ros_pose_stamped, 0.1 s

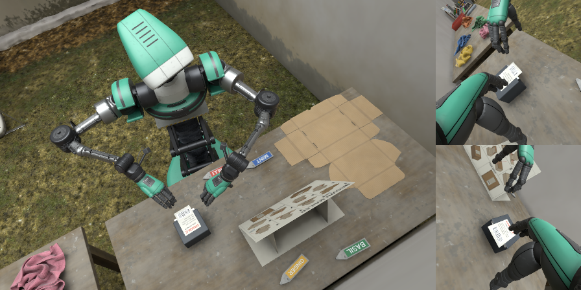R 490 -176 939, 19 0 -98, 71 69 13, 96, tips 15 -12 123, 21 106 124, 4 106 125, -13 107 122, -28 104 102. L 561 50 963, 1 3 -100, -8 100 3, 96, tips 15 12 123, 21 -106 124, 4 -106 125, -13 -107 122, -28 -104 102. Base. Camera 1042 49 2049, -54 5 -84, 29 95 -13
right_pose: {position: {x: 0.4898, y: -0.1759, z: 0.9391}, orientation: {x: 0.392, y: 0.915, z: 0.035, w: 0.087}}
right_gripper: {position: 0.0960}
right_thumb: {thumb_x: 0.0150, thumb_y: -0.0121, thumb_z: 0.1230}
right_index: {index_x: 0.0211, index_y: 0.1057, index_z: 0.1242}
right_middle: {middle_x: 0.0039, middle_y: 0.1064, middle_z: 0.1253}
right_ring: {ring_x: -0.0126, ring_y: 0.1068, ring_z: 0.1216}
right_little: {little_x: -0.0282, little_y: 0.1044, little_z: 0.1022}
left_pose: {position: {x: 0.5609, y: 0.0501, z: 0.9627}, orientation: {x: -0.041, y: 0.999, z: 0.013, w: 0.003}}
left_gripper: {position: 0.0960}
left_thumb: {thumb_x: 0.0151, thumb_y: 0.0120, thumb_z: 0.1231}
left_index: {index_x: 0.0211, index_y: -0.1057, index_z: 0.1242}
left_middle: {middle_x: 0.0040, middle_y: -0.1062, middle_z: 0.1253}
left_ring: {ring_x: -0.0126, ring_y: -0.1069, ring_z: 0.1215}
left_little: {little_x: -0.0282, little_y: -0.1044, little_z: 0.1022}
base: {forward: 0.0000, left: 0.0000, turn_left: 0.000}

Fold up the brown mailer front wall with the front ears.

right_pose: {position: {x: 0.4893, y: -0.1752, z: 0.9395}, orientation: {x: 0.392, y: 0.915, z: 0.034, w: 0.088}}
right_thumb: {thumb_x: 0.0149, thumb_y: -0.0120, thumb_z: 0.1231}
right_index: {index_x: 0.0211, index_y: 0.1056, index_z: 0.1242}
right_middle: {middle_x: 0.0039, middle_y: 0.1063, middle_z: 0.1253}
right_ring: {ring_x: -0.0126, ring_y: 0.1067, ring_z: 0.1216}
right_little: {little_x: -0.0282, little_y: 0.1043, little_z: 0.1022}
left_pose: {position: {x: 0.5604, y: 0.0512, z: 0.9628}, orientation: {x: -0.041, y: 0.999, z: 0.012, w: 0.003}}
base: {forward: -0.0064, left: 0.0236, turn_left: 0.008}
